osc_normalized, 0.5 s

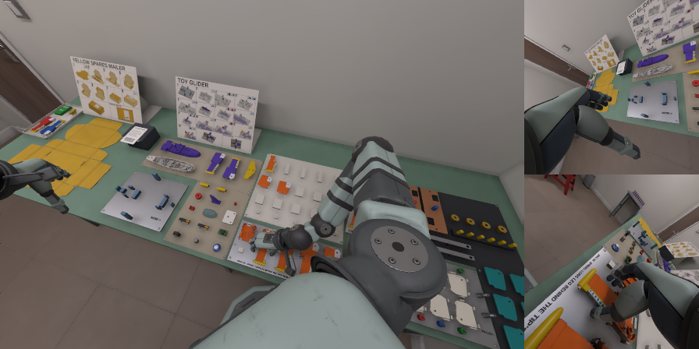R 270 -136 26, -3 8 -100, 76 65 3, 52, tips 13 7 105, 20 71 106, 5 71 105, -8 34 55. L 520 213 389, 0 0 -100, -100 0 0, 81, tips 13 10 103, 18 -89 104, 3 -89 105, -11 -90 102. Base. Head -31 54. Camera 116 -39 749, 50 -30 -81, -52 -85 0

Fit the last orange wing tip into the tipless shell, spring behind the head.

[0.209, -0.161, 0.161, -0.011, -0.021, -0.001, -0.28, 0.000, 0.000, 0.000, 0.000, 0.000, 0.000, 0.000, 0.000, 0.000, 0.000, 0.000, 0.000, -0.002, -0.001, 0.001, 0.000, 0.000, 0.000, -1.00, 0.000, 0.000, 0.000, 0.000, 0.000, 0.000, 0.000, 0.000, 0.000, 0.000, 0.000, 0.000, 0.000, 0.000, 0.000, 0.000, 0.000]
